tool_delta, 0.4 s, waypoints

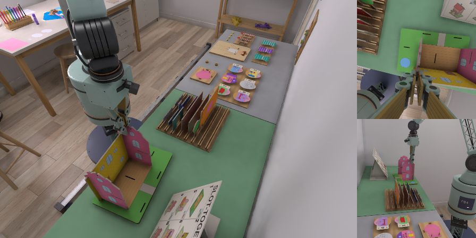R -188 568 478, 0 100 3, -38 2 -93, 3. Base. Camera 790, 1 73 68, 100 -2 0

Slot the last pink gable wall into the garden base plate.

R498498505498502499497 B500500500
